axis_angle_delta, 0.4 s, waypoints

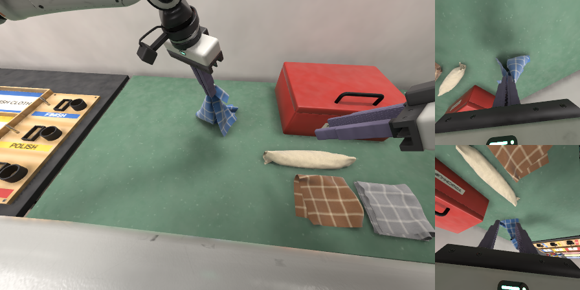R 397 -220 1011, 45 45 -77, -69 72 1, 45. L 534 69 993, 30 -21 -93, 56 83 0, 3. Base. Head 6 54. Camera 142 8 1269, 58 6 -81, 10 -99 0

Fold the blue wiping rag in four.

right position: 1.1 2.5 0.3; rotation: 0.57 -0.30 0.76 13.1
left position: -1.7 0.4 2.5; rotation: -0.12 -0.10 -0.99 13.6; gripper: 0.5
base: 0.0 0.0 0.0
